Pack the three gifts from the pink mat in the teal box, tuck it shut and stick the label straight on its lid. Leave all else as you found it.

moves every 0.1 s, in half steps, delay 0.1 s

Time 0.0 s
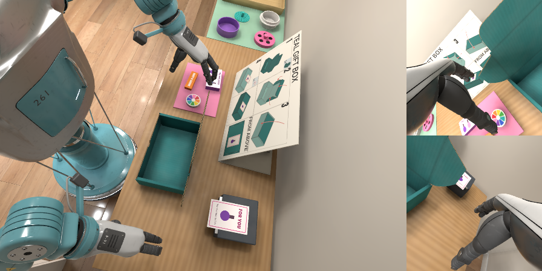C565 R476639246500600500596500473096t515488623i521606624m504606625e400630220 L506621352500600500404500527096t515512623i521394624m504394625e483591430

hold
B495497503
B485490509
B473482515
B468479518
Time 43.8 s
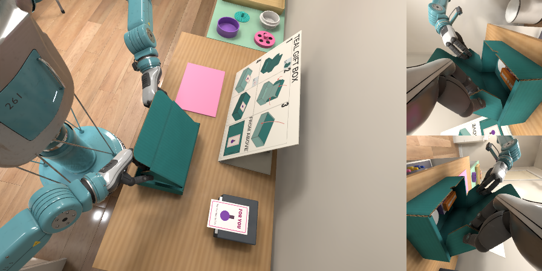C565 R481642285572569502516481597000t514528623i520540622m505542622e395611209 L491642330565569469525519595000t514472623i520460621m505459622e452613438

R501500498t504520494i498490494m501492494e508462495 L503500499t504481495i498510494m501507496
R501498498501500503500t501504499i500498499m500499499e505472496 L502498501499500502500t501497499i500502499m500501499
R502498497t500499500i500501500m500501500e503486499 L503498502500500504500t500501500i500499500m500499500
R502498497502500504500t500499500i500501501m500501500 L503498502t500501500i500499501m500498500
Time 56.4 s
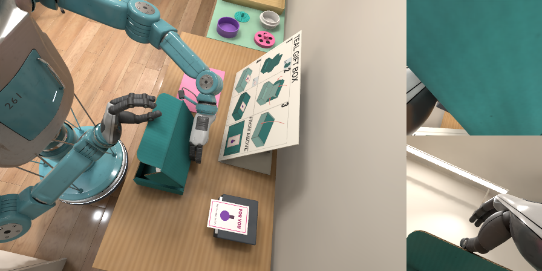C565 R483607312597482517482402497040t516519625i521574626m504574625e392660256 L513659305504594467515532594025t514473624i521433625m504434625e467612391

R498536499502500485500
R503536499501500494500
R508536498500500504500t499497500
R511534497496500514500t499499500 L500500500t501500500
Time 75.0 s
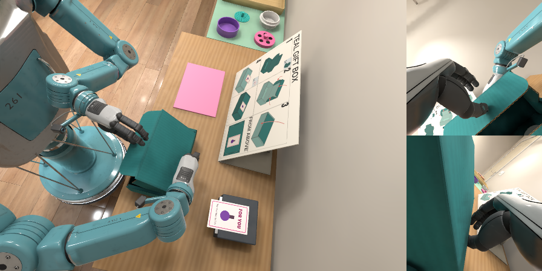C565 R508659292518594528527468591024t515527624i521567625m504567626e427624241 L472631302570563466443578527040t515480624i521426625m504425625e443649389

Rt501500500 L504520500489500475500
L504520500488500477500e497502524
Rt501500500 L504518500491500481500e500500519
L504510500495502488500t500502501e498500511
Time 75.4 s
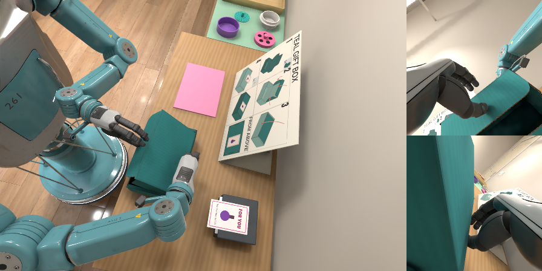C565 R508659292518594528527468591025t515527624i521567625m504567626e427624241 L472634302580547462458589520039t515480624i521426625m504425625e441651395

Le500502504
Lt500503501
L503502499
hold
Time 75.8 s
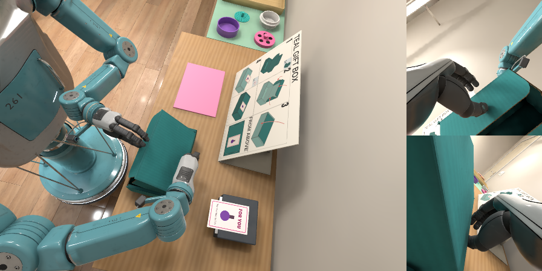C565 R508659293518594528527468591025t515527624i521567625m504567626e427624241 L473635302581543461461590519039t515480625i521426625m504425625e441651396

R500496500t502500500 L503502499498500499500t500503500
R496478500499500502500 L503508499498498496500
R486456504 L504514498499500495500t500503500
R463448508500500500500 L503514499499500495500
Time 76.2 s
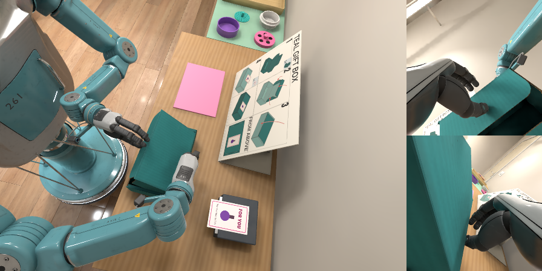C565 R508656293518595527527469591025t516527624i521567625m504567626e427623240 L473636302582542461462591518040t515480624i521426625m504425625e441651396

R441448514499500502500t501500500 L503516499498500496500t500503500
R429452518487500506500 L503518499500500500500
R430462521474502508500 L503520499503500506500
R450484517471502511500t504499501 L503522499505500512500
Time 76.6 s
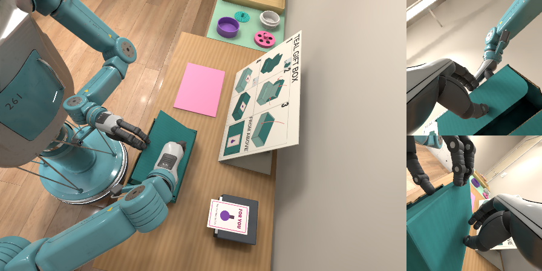C565 R495645296516596521528475593024t513527624i521567625m504567626e423620231 L473639302582541460463591518042t515482624i521426625m504425625e440652397

R475506511472502512500 L501522498505500515500
R489514507481502509500t505499501 L501522498507500516500t500499500
R490516506487502506500 L500522500509500517500t500498500
R489516503 L498524499506500513500t499496500e499498497
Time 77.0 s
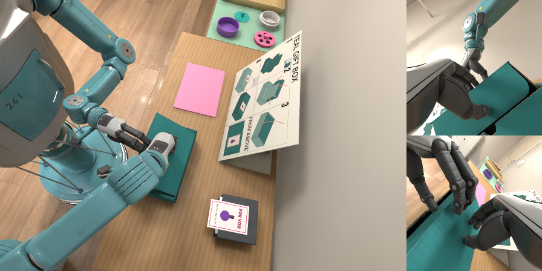C565 R490645297511599503531494595024t514528625i521567625m504567626e424614230 L473644302577552463453585522045t516485625i521426625m504425625e439653397

R492516502t504498500 L498524499504500509500t499495500
R495514501t504498500 L498516499t499494500
L500506500502500501500
Ri501500501 Lt500495500
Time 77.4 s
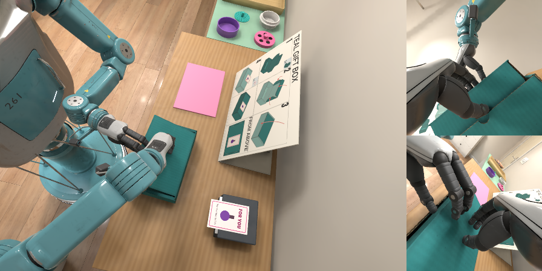C565 R489647297510599501531496595024t514527624i521567625m504567626e424615230 L472648302574557464448582525042t515482625i521426625m504425625e438653397

Rt505499501
L501496503500500500500t500496499
R495510501502502501500 L491482516502504504500
R491514504502504501500 L482466534505510508500
R491518504500504500500 L495466548508518514500
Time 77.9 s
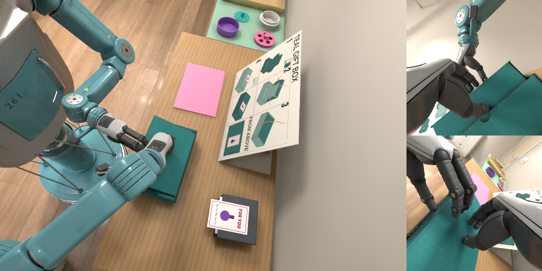C565 R488647298510599501532496595025t516527625i521567626m504567626e424615230 L471647303572559464447581526040t515480624i521426625m504425625e438653398

R494522503t501499500 L513476556513526517500t500501500e540452586
R495524501 L527482557513528517500t500502500e543434600
R495522501t501499499i500500499 L531484558513528517500e535422602
R497518501 L533484559513528517500e525414603
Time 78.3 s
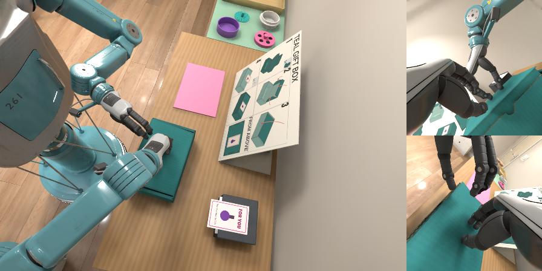C565 R487651298510600501533496594025t517526625i522567626m504567626e422617229 L472642314559570459444572542039t515479624i521426625m504425625e445644415

R497516501t501499500 L530486555511526516500e515414592
R500512500 L519492534507516511500
Rt501500500
L500500500
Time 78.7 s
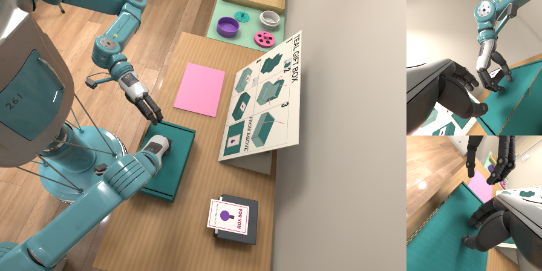C565 R486653298510600501533496594025t516526624i522567625m504567626e422618229 L478640325544578456446562556040t515480624i521426625m504425625e449628432

Rt501500500 L501500498499500502500
Rt500500501
hold
hold
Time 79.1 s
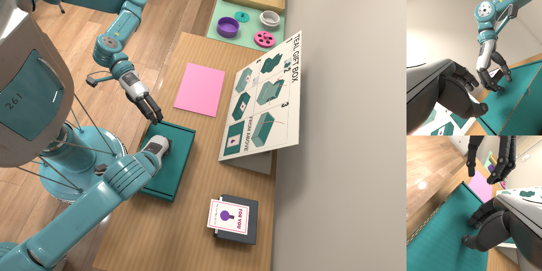C565 R486654298510600501533496594025t516527624i522567625m504567626e422618229 L478640324542579455445562557040t515480624i521426625m504425625e449627433

hold
Re502488497
Rt500499500e504468489
Re506456485
Re505454487
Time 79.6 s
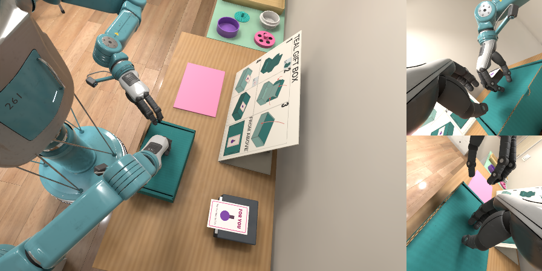C565 R486654298510600501533496594025t516526625i522567625m504567626e422615228 L478640324543579456445562557040t515480624i521426625m504425625e449627433

Re506454490
R503494495506502497500t500495500i499505500m500505500e496464484 L506500501503502502500t500498500i500503500m500503500
R504470489523504488500 L517498503512510507500t500494500i500504500m500502500
R507452481538506478500 L526494504519516511500t500500501i500501500m500501500
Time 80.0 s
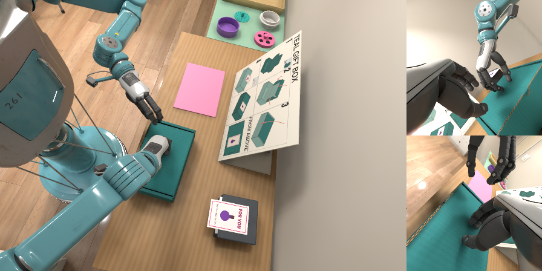C565 R486653298510599502534495594027t516526625i521568625m504568626e423605225 L478640325542579456445561557039t515480624i521426625m504426625e449627433

R508460470547508475500t500499500 L526492504521518515500t500497500i500503500m500501500
R514474464548510473500 L527492505521518515500t500501500i501500500
R519484460548514470500 L530492504521520515500i501500500
R522490455544520468500 L528494503520520514500i500499500
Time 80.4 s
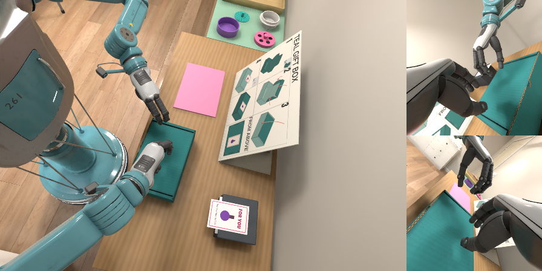C565 R488645294528591531535461585035t515522625i521572625m504572626e410612217 L483639326529589464448546572033t515477624i521430625m504428625e455614434

R526496448538530467500 L526494499520520514500
R528500445530538469500 L526496495518522513500
R531504444522546471500 L527496493517524510500
R534506446515552479500 L527496490516526509500
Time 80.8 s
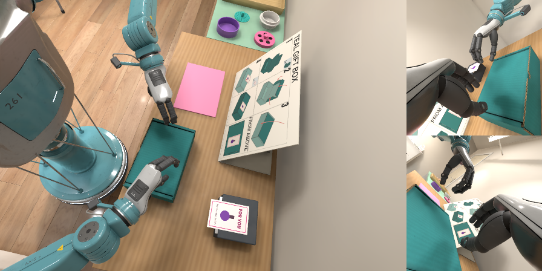C565 R494643284554571545537432563034t515522625i521572625m504572626e397625215 L489638326516595474457530585034t515478624i521429625m504428625e460603431

R535506453514556488500 L524496486515526506500
R532506461514558496500e513458482 L525498482513528505500
R530510464513558505500e530452488 L523500481511530504500
R530514464511558513500 L522500478510530503500
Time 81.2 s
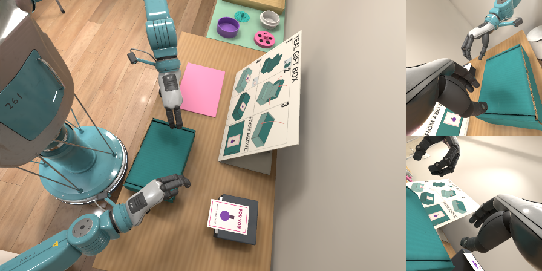C565 R502643274576560526549421537034t515522625i521572625m504572626e393625213 L494637323506598483473518595034t515478624i521429625m504428625e464597423

R529514471510556518500 L523500476509530501500
R530516473511554520500 L521502475507530500500
R533516475511550520500 L521502475506530501500
R541520478509542517500 L521502475506530501500
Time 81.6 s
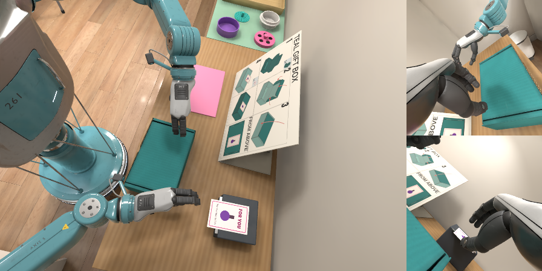C565 R508646266573568501568427506034t515522625i521572625m504572626e402621215 L498637319502599488495512599034t515478624i521429625m504428625e468597412

R550528483506528510500e548512537 L521500475507530500500
R547530488502516504500e537510531 L518500478507526500500
R527516493 L510500487503514499500
hold
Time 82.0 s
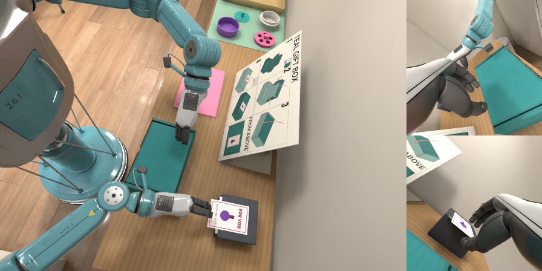C565 R517652261566574488573433487034t515522625i521572625m504572626e411624223 L503638314498600493516507598034t515478624i521429625m504428625e470598398

R499498502500500500500
hold
hold
R515506497t500505500i500496501m500495500
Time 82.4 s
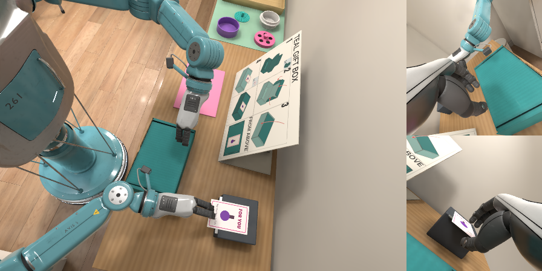C565 R518653261566574488573433487034t515522625i521572625m504572626e412624223 L503638313499600493518507598034t515478624i521429625m504428625e470598397

R531512495t500506500m500494500
R539514493t500506500i500495500m500494500 L500500500
R535512493t500505500i500493500m500494500
R521506496t500505500i501493500m500494500
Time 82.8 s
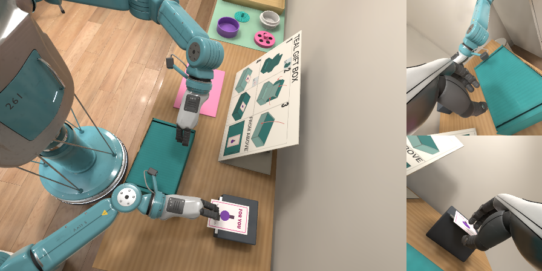C565 R523655260566574488573433487025t515527625i521568626m504566626e414625226 L503638313499600493518507598034t515478624i521429625m504428625e470598397

R507502500t500504500i501494500m500494500
Rt500505500i500493500m500494500
Rt499505500i500493500m500494500
Rt499505500i500493500m500494500
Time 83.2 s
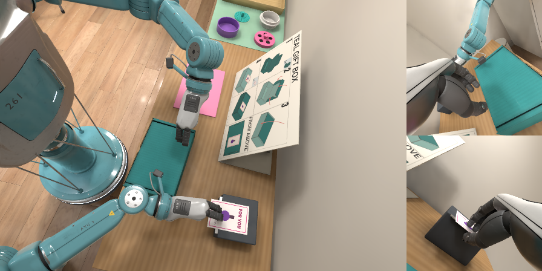C565 R526656260566574488573433487012t516532625i521560626m504559626e416625228 L503637313499600493518507598034t515478624i521429625m504428625e470598398

Rt500506499i500494499m500499499
R501500498t500508497i499493497m500495497
R503498499
R503496499
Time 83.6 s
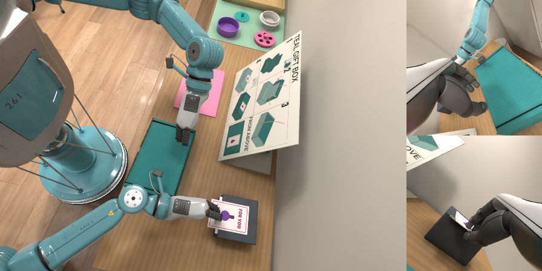C565 R526655260566574488573433487006t515535625i521555626m504557626e416625228 L503637313499600493518507598034t515478624i521429625m504428625e470598398

R504494498i500494498
R505492499t501505499i500493498
R504488498
R497478501t501506499i499494498
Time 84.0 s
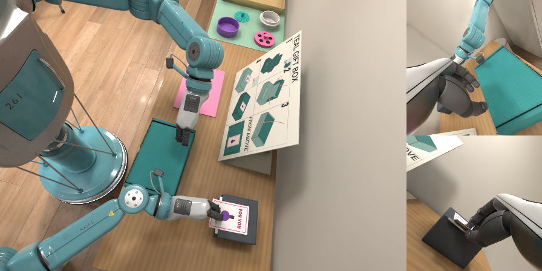C565 R526653259566574488573433487000t515539623i521553625m504554624e416624228 L503638313499600493518507598034t515478624i521429625m504428625e470598398

R487464502t500507498i499493497m500498499
R479450504498500492500t500509497i499492497m500497499e489482480
R474442505497500482500t500509497m500496499e484488479
R469444510495502474500t501510497i499492497
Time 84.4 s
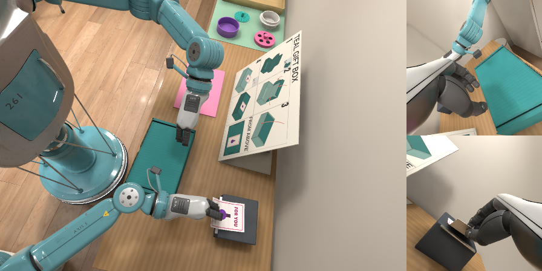C565 R524646260568572487571431487000t515540623i521551625m504553624e415621225 L503637313499600493518507598034t515478624i521429625m504428625e470598398

R461450519494502466500t501511496i499491496m500496498
R446464540493502465500t501513495i499490496m501495498
R430482559493504468500t501514495e481540512
R421498572496504472500e487546522
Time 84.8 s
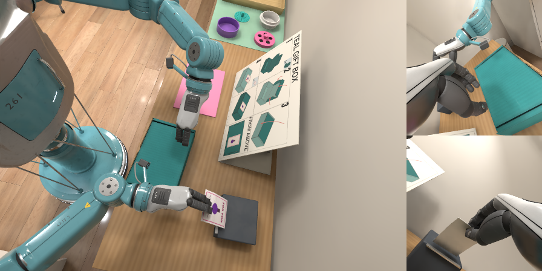C565 R516635264582555484554417490000t515540623i520551625m504552624e411625223 L503638313499600493518507598034t515478624i521429625m504428625e470598397

R420506576495504474500t501516494i500488495m500494497e491550532
R419510578495506476500e496552539
R419510578494506478500t502518492i499487494m500493496e496552546
R418510580494504478500e496552551
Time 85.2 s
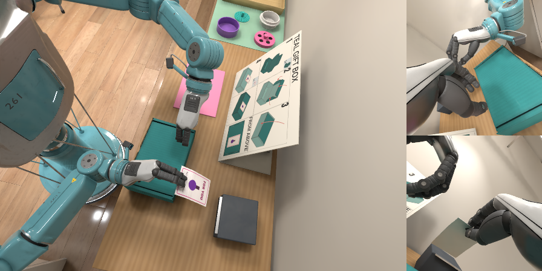C565 R499635279590538479537408491000t515540624i522550625m504552624e408635229 L503638313499600493518507598034t515478624i521429625m504428625e470598397

R422512577494504478500t502520491i497487494m500492496e495548553 L499500497
R432522564496504484500e490544548 L497504489
R443534545t502522491i496487494m501491496e487536539 L493510480
R458542528t502523490m501491495e483526525 L492514474
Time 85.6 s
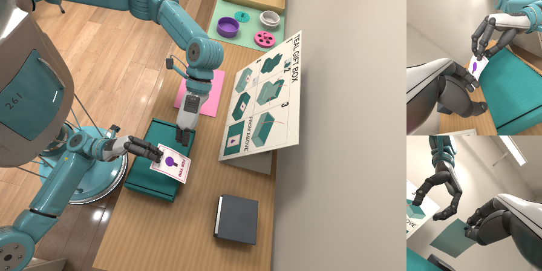C565 R483637295594524475523403494000t516540623i526548624m503552624e407645239 L503638312499600493518507598034t515478624i521429625m504428625e470598397

R470546515501500503500t502525489m501489494e482520515 L493512473
R477546507501500505500t503526488i493488494e483516509 L492510474
R484540504502500508500i493487493m501489493 L493512477
R492524502t504527487i494485492m502488493 L495508485
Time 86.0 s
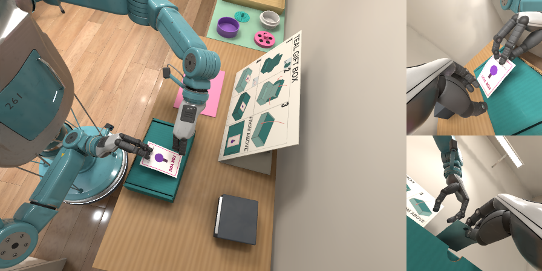C565 R476646299593525475524403493000t515540624i526548624m503552625e403649243 L501640307499600493518507598034t515478624i521429625m504428625e470599393

R497508501i496483491 L499502495
Rt505528486i498481490
hold
Rt506530485
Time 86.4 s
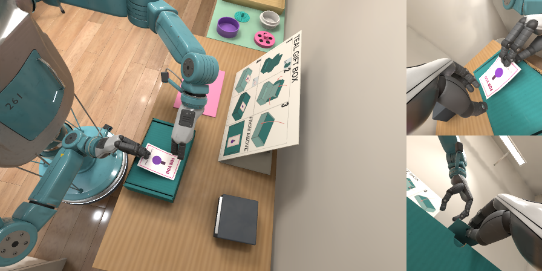C565 R475649299593527475526404493000t514541623i520549625m508551624e402650243 L500641305499600493518507598034t515478624i521429625m504428625e470599391

R497492501505498499500t506531484i498480489m497488493
R496486502511496497500
R497498501511496497500t507532483i498479489m498487492
R500510500
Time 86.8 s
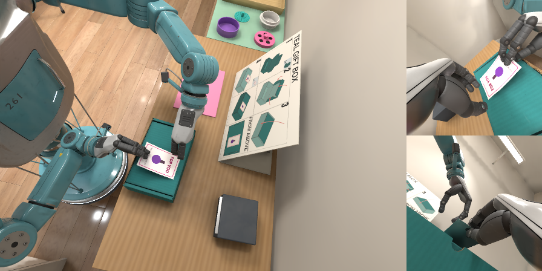C565 R474648299593527477526404489000t513541623i521549625m504551624e402650243 L500641305499600493518507598034t515478624i521429625m504428625e470599391

R500510500
hold
hold
R500500500
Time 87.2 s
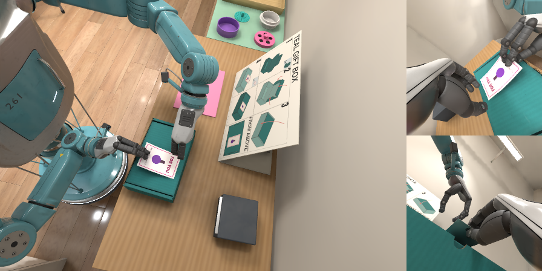C565 R474649299594527479525404487000t514541623i521549625m505551624e401651243 L500641305499600493518507598034t515478624i521429625m504428625e470599391

L498502496
L488514477504502500500e499494478
Rt509532483i498480489 L477526456508502498500
L473530447508502498500
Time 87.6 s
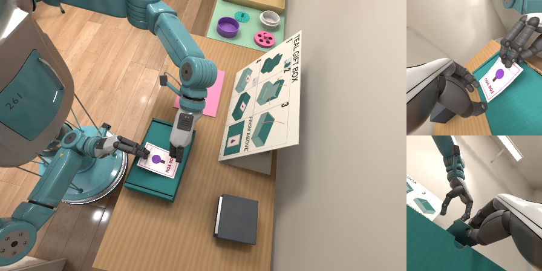C565 R474649299594527479525404487000t514541623i521549625m505551624e401651243 L499643302499600495518505598034t515478624i521429625m504428625e470599389

L475532453508502498500
L482534468
L492534486
L498530496
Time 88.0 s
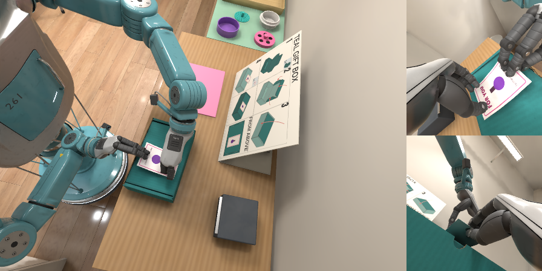C565 R474649299594527479525404487000t514541623i521549625m505551624e401651243 L494650294500600500519500598034t515478624i521429625m504428625e469600380

Rm500486491 L500524500
L500512500
hold
hold
